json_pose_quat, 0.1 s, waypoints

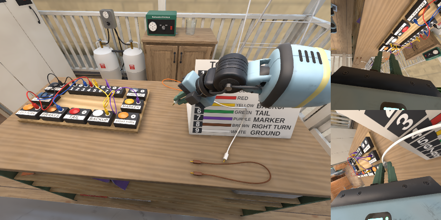R 538 -14 1017, 36 53 -77, -23 -75 -63, 11. L 320 455 1113, 50 -42 -76, 86 33 38, 21. Base. Head 5 47. Camera 177 6 1346, 68 6 -73, 8 -100 0
{"right": {"position": [0.538, -0.014, 1.017], "rotation": [0.313, -0.925, 0.170, -0.134], "gripper": 0.011}, "left": {"position": [0.320, 0.455, 1.113], "rotation": [0.346, 0.579, 0.738, -0.012], "gripper": 0.021}, "base": [0.000, 0.000, 0.000], "head": [0.083, 0.822]}

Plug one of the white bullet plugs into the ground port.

{"right": {"position": [0.561, 0.013, 1.018], "rotation": [0.295, -0.931, 0.111, -0.185], "gripper": 0.000}, "left": {"position": [0.320, 0.456, 1.112], "rotation": [0.346, 0.579, 0.738, -0.013]}, "base": [-0.001, 0.000, 0.000]}
